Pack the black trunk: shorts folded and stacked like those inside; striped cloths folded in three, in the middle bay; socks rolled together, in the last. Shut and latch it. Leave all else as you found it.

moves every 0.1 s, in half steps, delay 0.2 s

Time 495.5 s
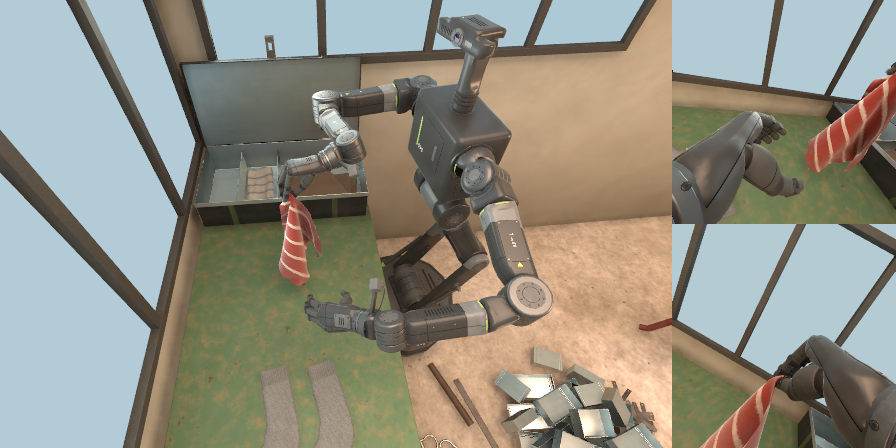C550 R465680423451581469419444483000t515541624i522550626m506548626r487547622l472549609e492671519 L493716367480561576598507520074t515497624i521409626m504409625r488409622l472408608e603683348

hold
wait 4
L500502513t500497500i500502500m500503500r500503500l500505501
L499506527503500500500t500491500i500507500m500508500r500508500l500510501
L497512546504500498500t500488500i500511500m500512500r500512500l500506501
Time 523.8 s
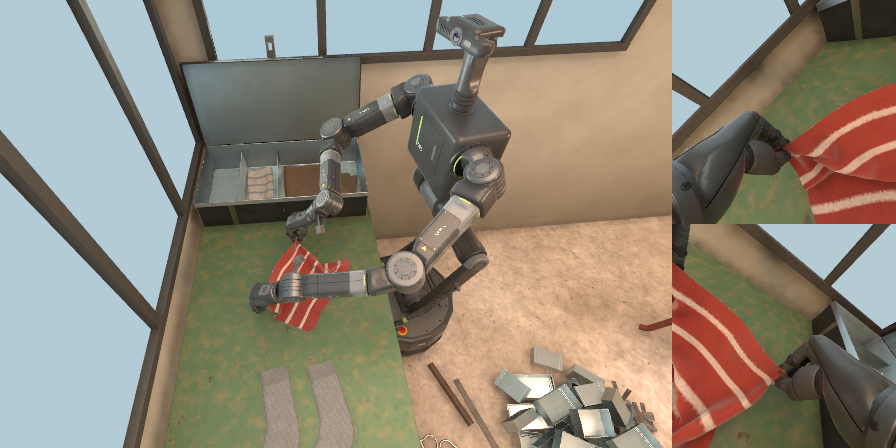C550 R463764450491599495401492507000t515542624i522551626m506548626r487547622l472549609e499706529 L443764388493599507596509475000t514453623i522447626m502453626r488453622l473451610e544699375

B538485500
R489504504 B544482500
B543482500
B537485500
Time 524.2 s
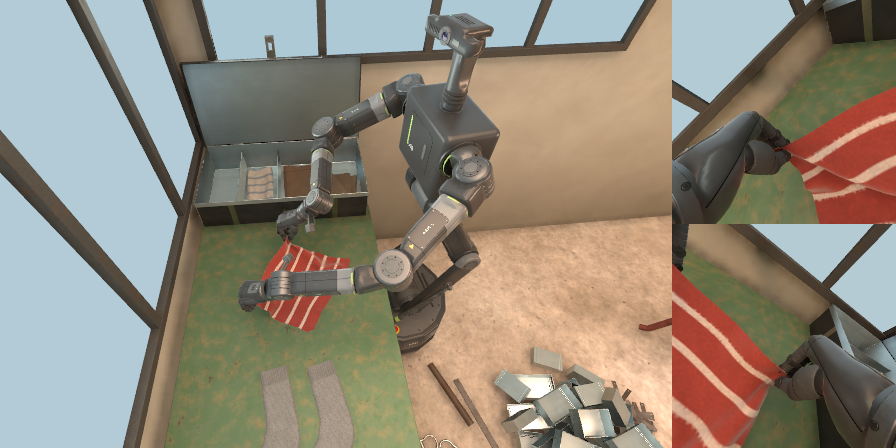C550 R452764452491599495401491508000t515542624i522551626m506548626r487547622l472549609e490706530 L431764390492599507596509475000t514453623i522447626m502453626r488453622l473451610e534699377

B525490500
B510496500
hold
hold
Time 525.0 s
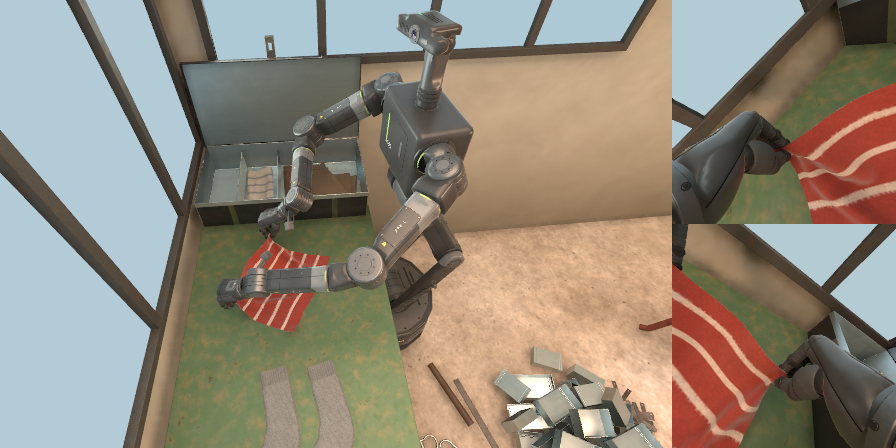C550 R438764454491599495401491508000t515542624i522551626m506548626r487547622l472549609e473706533 L418764392492599507596509475000t514453623i523447626m503453626r488453622l473451610e519699379

hold
hold
hold
hold
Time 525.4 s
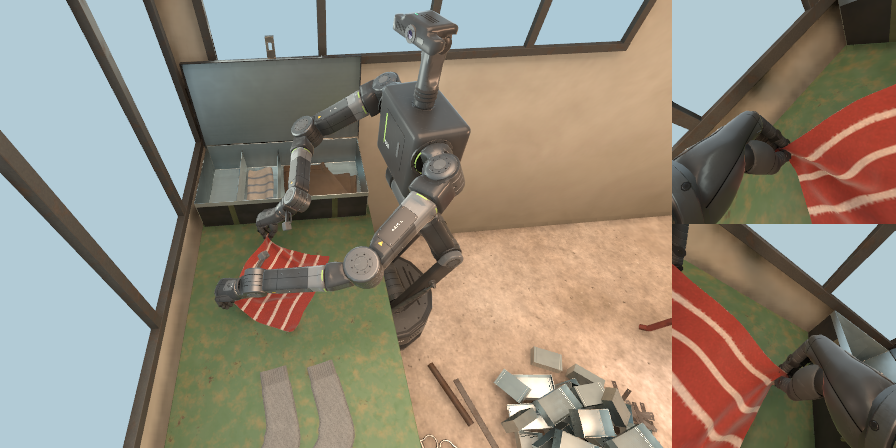C550 R437764454491600495401492508000t515542624i522551626m506548626r487547622l472549609e473706533 L416764392493599507596509475000t514453623i523447626m503452626r488453622l473451610e518699379

hold
hold
hold
hold
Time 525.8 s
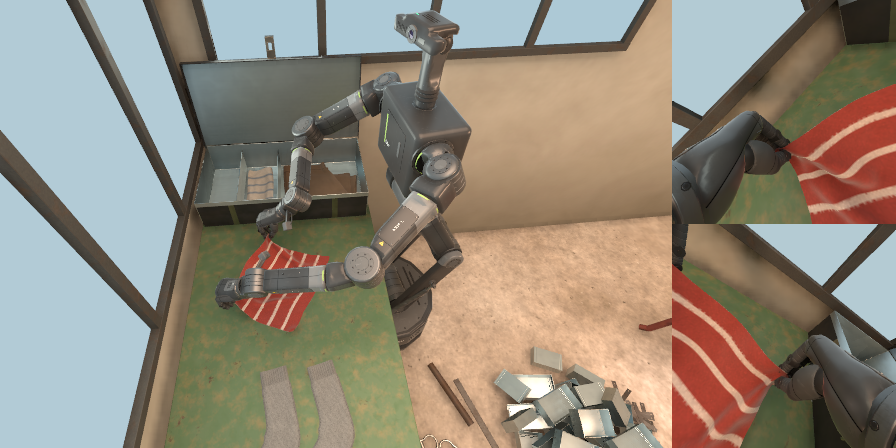C550 R437764454491599495401492508000t515542624i522551626m506548626r487547622l472549609e473706533 L416764392493599507596509475000t514453623i523447626m503452626r488453622l473451610e518699379

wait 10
R498502506500502500500 L497502500
R494510511502504501500 L493508499499498502500
R490518515500504503500 L488516503
R488522516502506504500 L483520502499496504500
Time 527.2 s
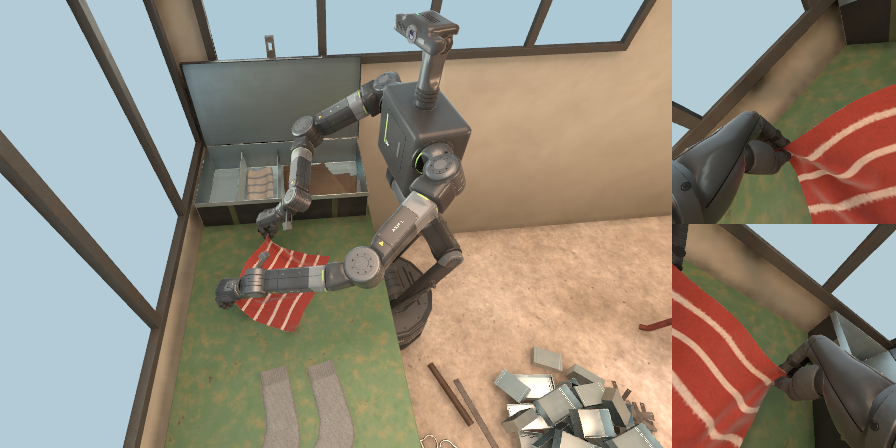C550 R437764454491599495401491508000t515542624i522551626m506548626r487547622l472549609e473706533 L416765392493599507596509475000t514453623i523447626m503452626r488453622l473451610e518699379

R486526517502508504500 L482524503499496504500
R486526514502508504500 L483524502498496506500
R486526512502506504500 L483524505498496503500
R484524510503504502500 L484524508498494503500
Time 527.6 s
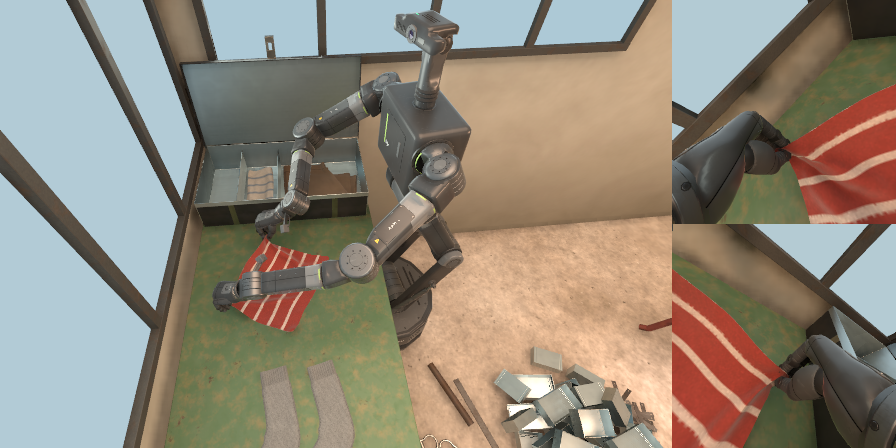C550 R434769457489599497401489512000t515542624i522551626m506548626r487547622l472549609e474708533 L413769392490599507597511478000t514453623i523447626m503452626r488453622l473451610e514702385

R485526509503504502500 L483524509498494503500
R485524509503506502500 L484522508496496505500
R488520506 L487518507498496503500
R491512505 L492514507
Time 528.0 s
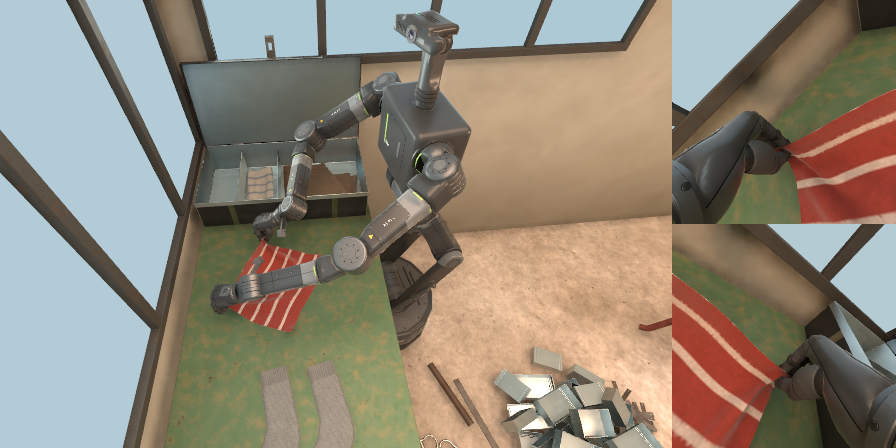C550 R430775459487599500402487515000t515542624i522551626m506548626r487547622l472549609e476710531 L409775392488599505597513481000t514453623i523447626m503452626r488453622l473451610e510704393

R496506505 L498504506499498502500
R499502504500502500500
L504496501
hold
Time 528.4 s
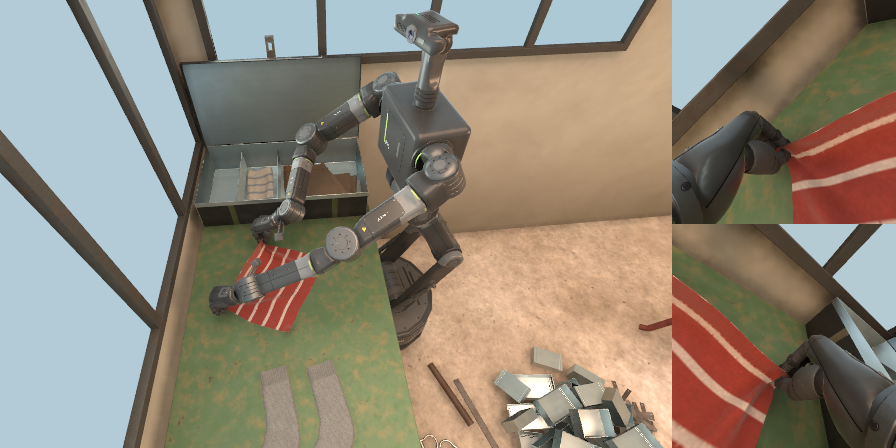C550 R428778459486599501402486517000t516542624i522551626m506548626r487547622l472549609e477712529 L406778393487599504597514482000t514452623i523447626m503452626r488453622l473451610e506704401

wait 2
Rt505537479
Rt503527486i498486493m499495495r499506501l498506501 Lt504480489i497516493m501503497r499493501l498494501
Rt500499498i499509500m499516500r499517502l497519503 Lt501509500i499493500m500484500r498476503l496482503
Rt499473501i500527501m498530501r498532501l499532501 Lt501533503i500473500m500466502r499470501l499469501
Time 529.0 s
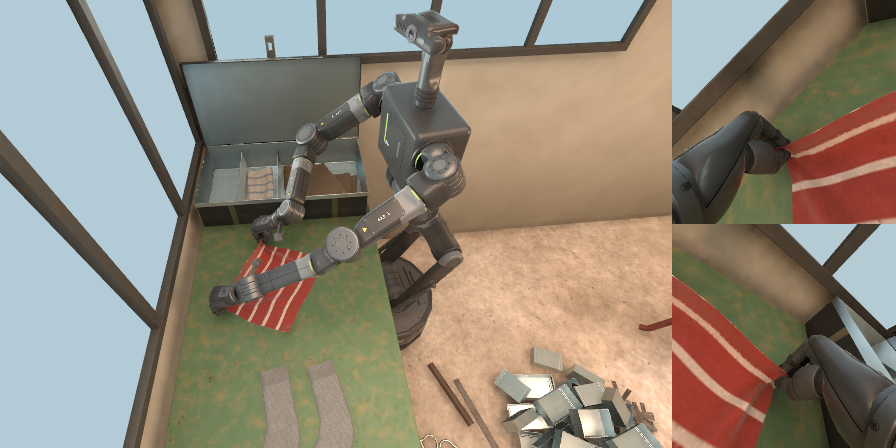C550 R428778459486599501403486518000t516542624i522551626m506548626r487547622l472549609e477712529 L406778393486599504597514483000t514452622i523447627m503452626r488453622l473451610e506704401

Rt499465501i497530500m499532500r500526500l501526499 Lt501540503i499473499m501468499r500474499l502470498
Rt500470501i498522499m499520499r502514498 Lt500531501i498481498r502487498l503482497
Rt500487499i499510498m500509498r502509498l502508498 Lt500513499i498491498r501491498l502492498
Rt500497499
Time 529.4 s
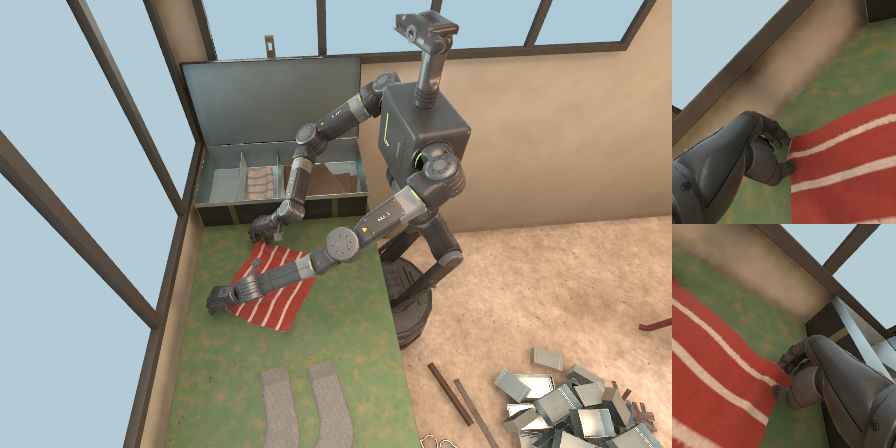C550 R428778459486599501403486518039t515521625i522574627m504576627r485576623l470579611e477712529 L406778393486599504597514483040t515478625i523425627m504422627r486424624l471421611e506704401

Rm500501500 Lr500497499
hold
hold
hold
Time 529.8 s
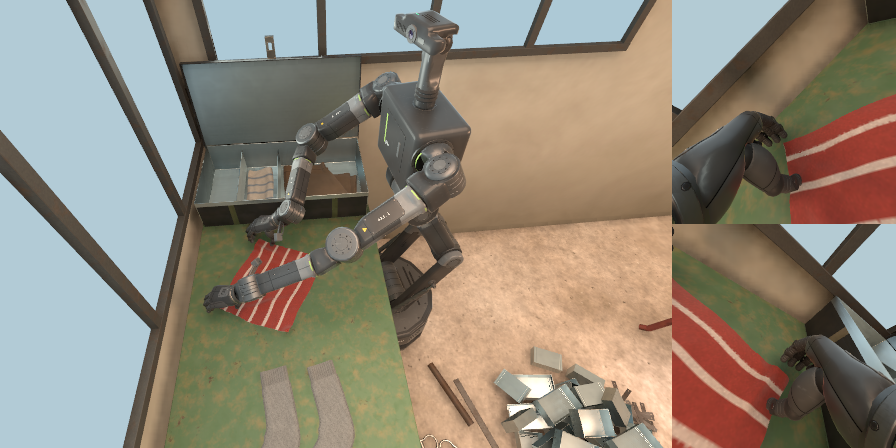C550 R428778459486599501403486518060t515509624i521584625m504584625r487585622l472587609e477712529 L406778393486599504597514483061t515491624i521416625m504416625r487415621l473413609e506704401

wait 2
R502496501
R499490502 L500488503
R495480503499498502500e491486505 L499478504
R498466503499490502500 L500462503499496502500
R502454501499482504500 L509452502500490503500
R507448498499476504500 L519448502502486504500
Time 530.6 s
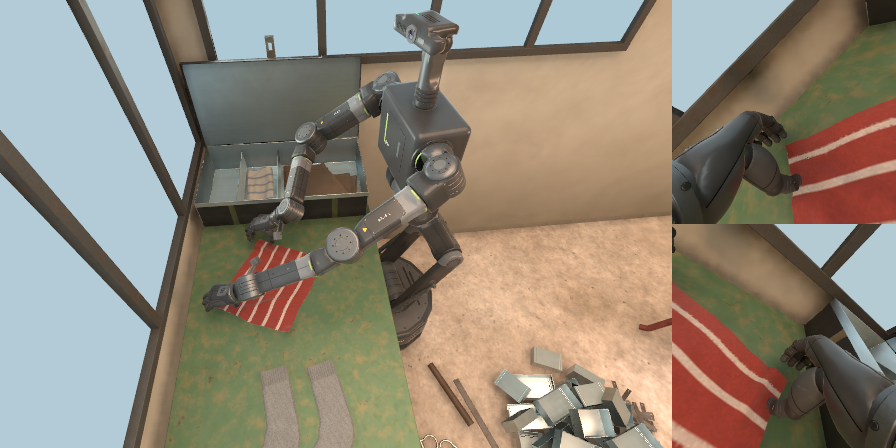C550 R427776460486599500402486517060t515509624i521584625m504584625r487585622l472587609e476711530 L405776394486599504597514483061t515491624i521416625m504416625r487415621l473413609e506704400

R508448496499474504500 L525448504502484504500e533466427
R507452495498474503500 L525452507503484502500
R505462494499474502500 L527458508503484500500
R502464491500472500500e487472520 L530464511501482498500
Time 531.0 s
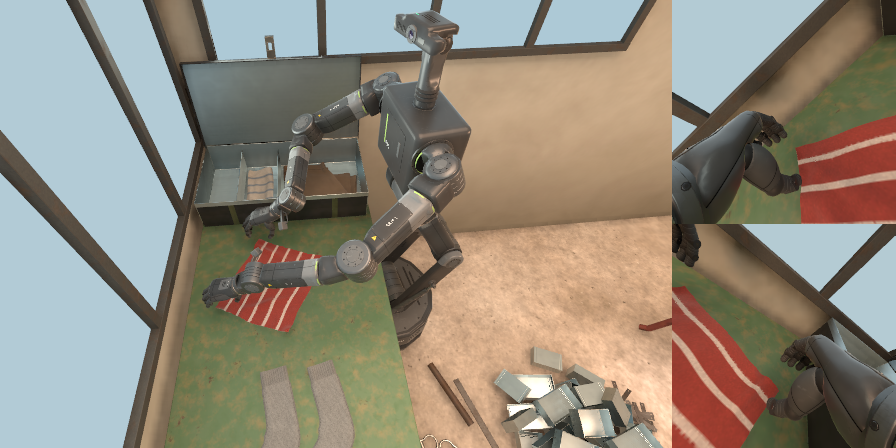C550 R428766458483599497401483500060t515509624i521584625m504584625r487585622l472587609e473706536 L408766393483599502598517492061t515491624i521416625m504416625r487415621l473413609e514700384

R502468488500472497500e486470517 L533464511501480498500
R501466486500472497500 L537466511501480498500
R504470485500472497500 L541468512501482498500
R504470482500472500500 L546472516500482497500
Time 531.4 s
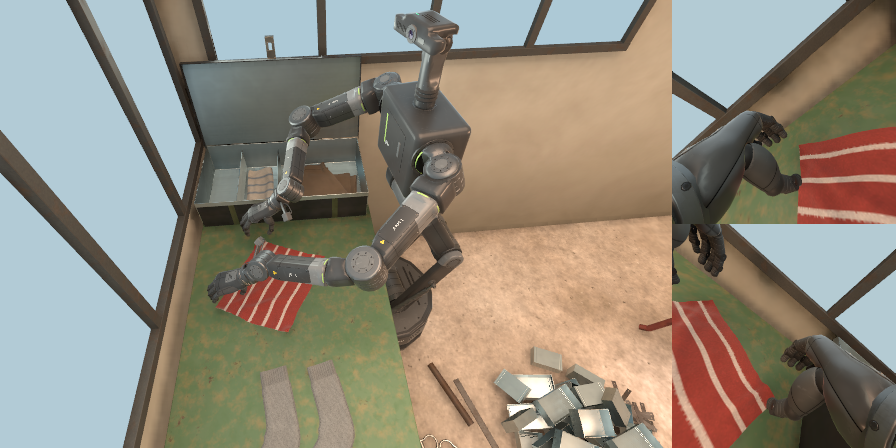C550 R428759456485599494403484481060t515509624i521584625m504584625r487585622l472587609e470701541 L414759395484599501599516505061t515491624i521416625m504416625r487415621l473413609e519695376

R503474480501472498500 L549474516500482497500
R503478477500472497500 L552476518500482497500
R503482477500472497500 L555480518501482498500e526496480
R503486480500476500500 L549484519501484498500
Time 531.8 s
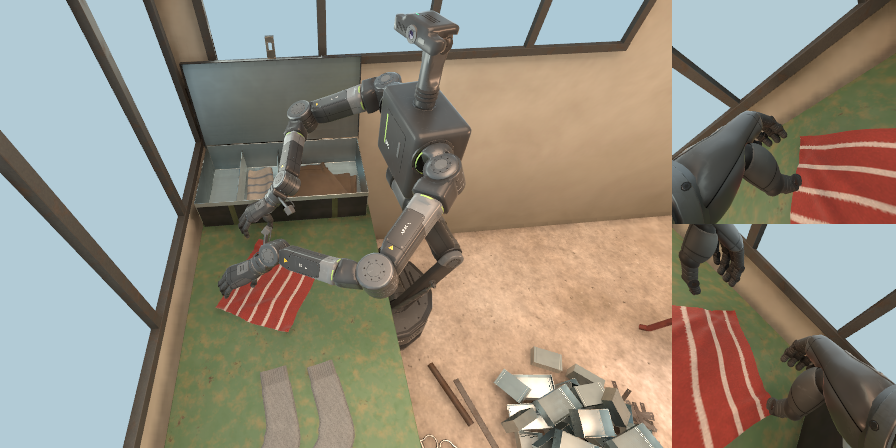C550 R429754452487599492409485462060t515509624i521584625m504584625r487585622l472587609e469696543 L424754397485599499597515518061t515491624i521416625m504416625r487415621l473413609e525695371

R502490484500482500500 L542490515500488497500
R503496492498490499500 L525496510500492497500
R501496498 L511498506
hold
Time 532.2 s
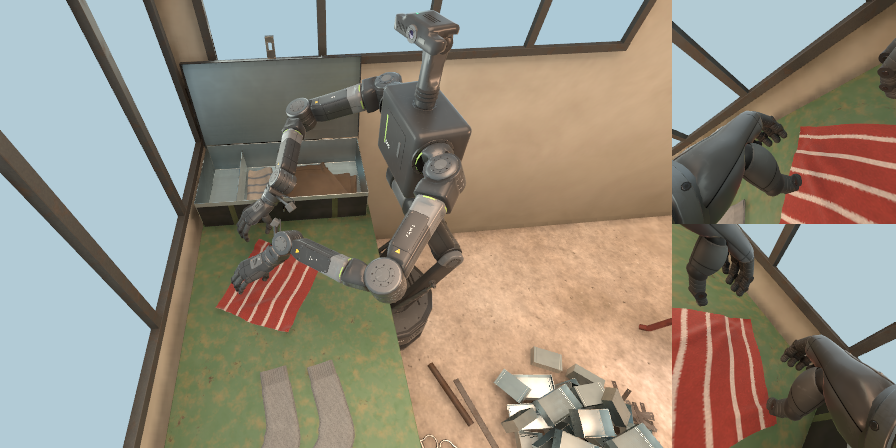C550 R429752447490599490415486449060t515509624i521584625m504584625r487585622l472587609e468694542 L433751400486599498595514528061t515491624i521416625m504416625r487415621l473413609e530695367

hold
hold
R497504500503494500500t500499500i500501500m500501500r500501500l500501500 L519500505500496500500t500501500i500499500m500499500r500499500l500499500
R493512499504486498500 L538504507500490497500
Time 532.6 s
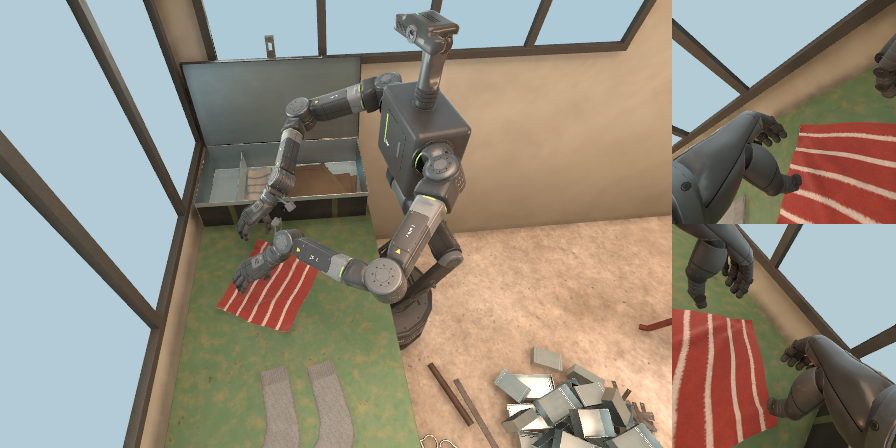C550 R429752447490599489416486448060t515509624i521584625m504584625r487585622l472587609e468693543 L433751400486599498595514529061t515491624i521416625m504416625r487415621l473413609e530695367

R487520494504478498500 L560510512501482496500
R483526492505472497500e497488485 L570514515501478496500
R483528492507468498500e495484478 L575520519501476496500
R485526493507468498500 L569522519501476493500
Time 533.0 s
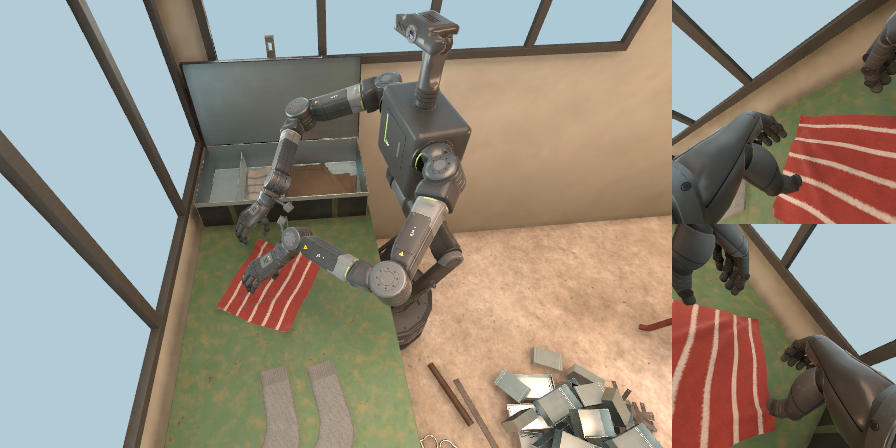C550 R427755446492599491422489439062t515508624i521585625m504585625r487586622l472588609e467693542 L442753402488599497592512537062t515492624i521415625m504415625r487414621l473412609e533697366

R488528493505470497500 L565524521501474493500e505516504
R489528494505470497500 L558526523501474493500
R492528497504476498500 L553528527502476494500
R497526495503482500500 L546530532502478494500
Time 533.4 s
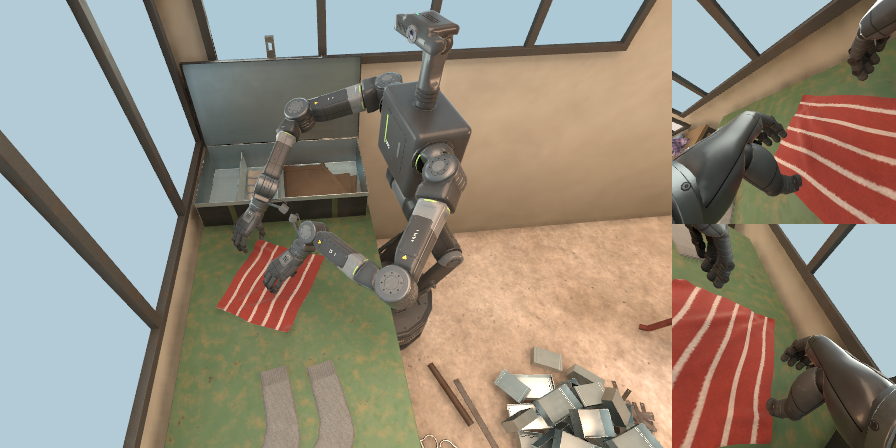C550 R424762444497600495437494422062t515508624i521585625m504585625r487586622l472588609e467690537 L456758405492600496584509553062t515492624i521415625m504415625r487414621l473412609e537700365

R498530496504486498500 L542534544504478495500
R499528494504488498500 L536538551504478495500
R498528496504490498500 L533542562505478494500
R501528496504490498500 L526540564504480495500
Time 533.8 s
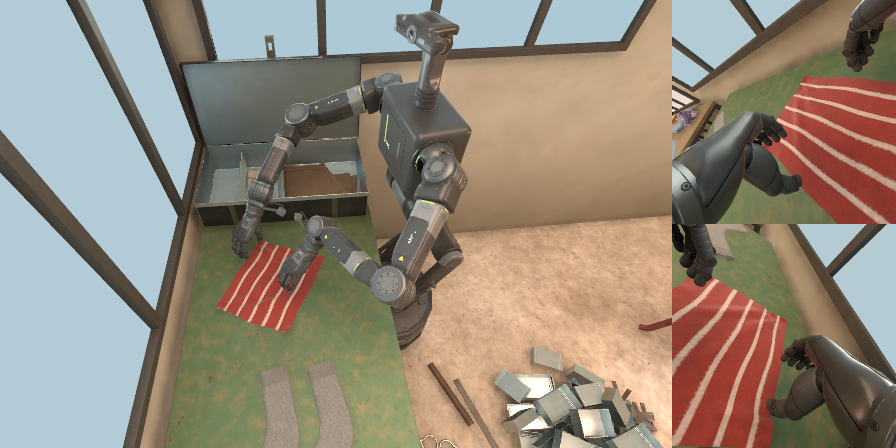C550 R423768443499600498448497415062t515508624i521585625m504585625r487586622l472588609e468692532 L465765412496600498575504566062t515492624i521415625m504415625r487414621l473412609e536706369

R501524498504490498500 L519534556502484497500e477534545
R501514498501492498500 L512526543501488496500e480522535
R500506500500496500500 L507514523
L503504510501498498500
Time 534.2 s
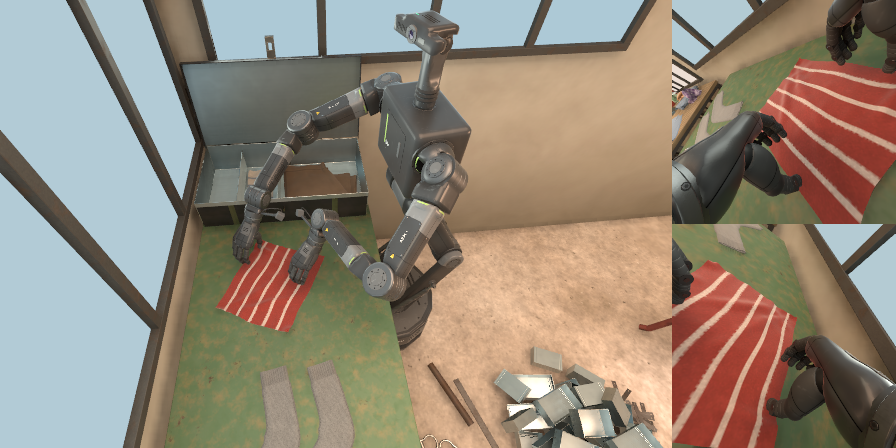C550 R423774442500600500454501411062t515508624i521585625m504585625r487586622l472588609e470696527 L470773424499600500566501575062t515492624i521415625m504415625r487414621l473412609e532715378

hold
hold
hold
hold
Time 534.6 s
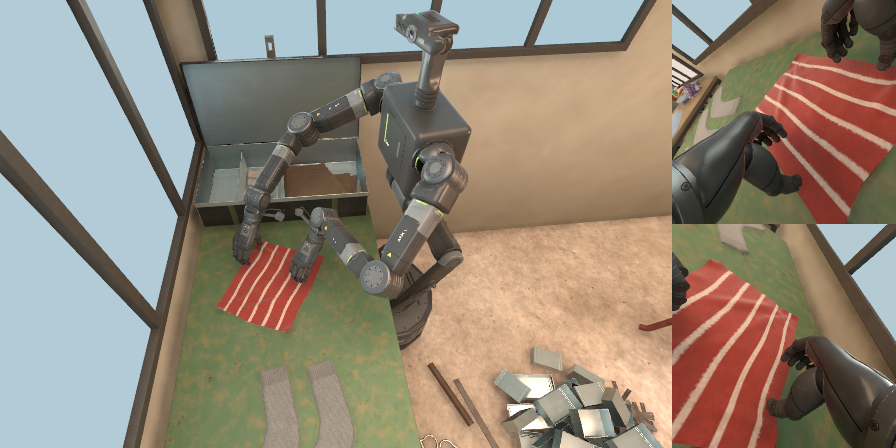C550 R423774441500600500455500411062t515508624i521585625m504585625r487586622l472588609e470697526 L470774426501600500564499577062t515492624i521415625m504415625r487414621l473412609e531716381

hold
R503498502 L500498500
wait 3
R502500501 L502500501
R502506501 L502506501
R502512501 L502512501
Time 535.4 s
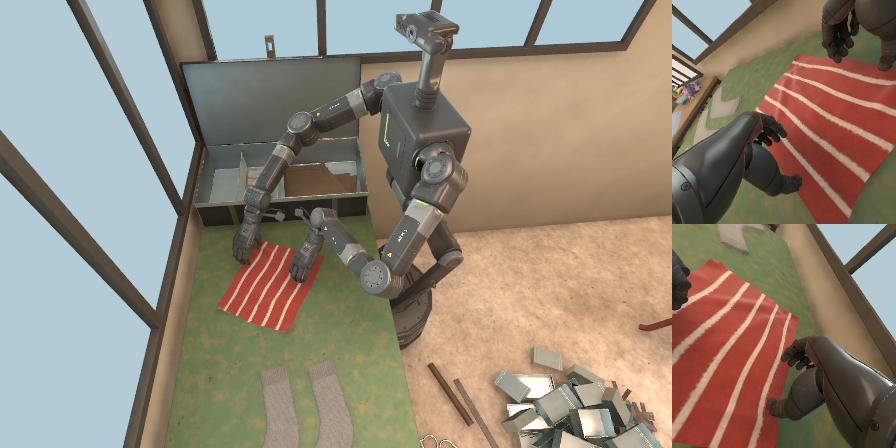C550 R423774442500600500455500411062t515508624i521585625m504585625r487586622l472588609e470697526 L470774425501600501564499577062t515492624i521415625m504415625r487414621l473412609e531716380

R502516501 L502516504
R503516502 L502516504
R503516502 L502516501
R502516501 L502516501
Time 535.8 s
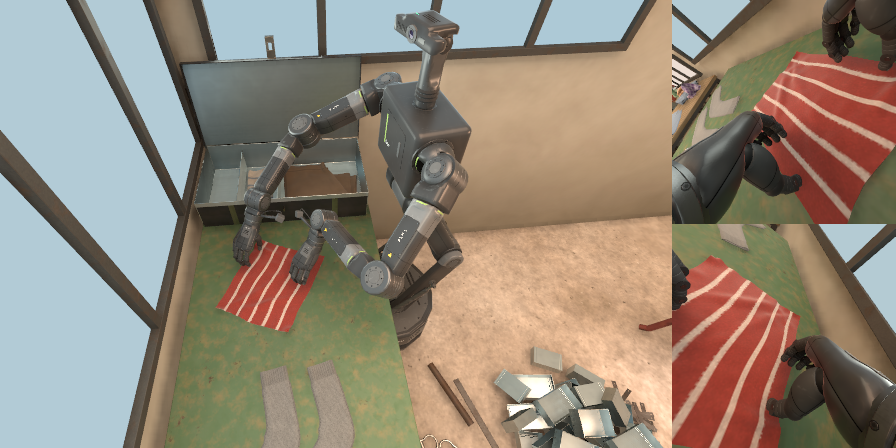C550 R423777441500600500455500411062t515508624i521585625m504585625r487586622l472588609e471699525 L470777425501600501564499577062t515492624i521415625m504415625r487414621l473412609e531717381

R502516501 L502518501
R502514501 L502514501
R502508501 L502510501
R502504501
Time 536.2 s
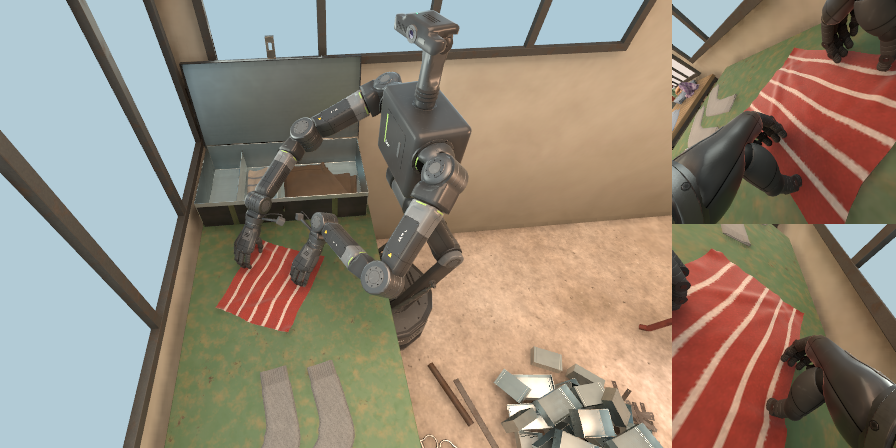C550 R423781442500600500455500411062t515508624i521585625m504585625r487586622l472588609e473702523 L470781426501600501564499577062t515492624i521415625m504415625r487414621l473412609e532719382

hold
hold
hold
R503500502 L502500501
